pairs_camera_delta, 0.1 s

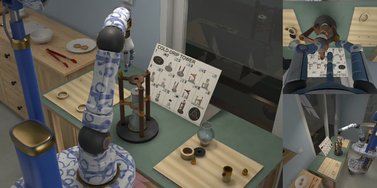R -75 -124 1736, 1 82 58, -27 -55 79, 34, tips 0 -25 147, 21 12 147, -22 12 147. Base. Camera 1256, -1 -82 -57

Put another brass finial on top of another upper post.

position x=+46 y=+12 z=-24 rotation rx=-0.1 ry=-0.2 rz=-0.1 grip=+1 thumb thumb_x=+0 thumb_y=+0 thumb_z=+0 index index_x=+0 index_y=+0 index_z=+0 middle middle_x=+0 middle_y=+0 middle_z=+0 | base forward=+0 left=+0 turn_left=+0.0
